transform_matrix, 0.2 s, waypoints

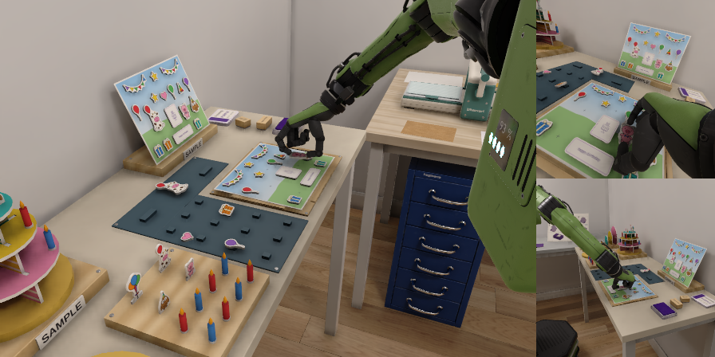R 281 -638 26, 9 35 -93, 96 -26 -1, 22, tips 17 21 106, 17 72 108, 7 45 64, -10 42 58. Base. Camera 286 301 522, 6 -86 -51, -100 -7 -1
matrix: 0.248 0.965 0.087 0.281 0.901 -0.263 0.346 -0.638 0.357 -0.007 -0.934 0.026; gripper: 0.022; thumb: 0.017 0.021 0.106; index: 0.017 0.072 0.108; middle: 0.007 0.045 0.064; ring: -0.010 0.042 0.058
base: 0.000 0.000 0.000

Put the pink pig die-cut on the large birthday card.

matrix: 0.260 0.961 0.091 0.280 0.897 -0.275 0.345 -0.638 0.357 -0.008 -0.934 0.023; gripper: 0.007; thumb: 0.016 0.024 0.105; index: 0.017 0.067 0.106; ring: -0.010 0.041 0.058
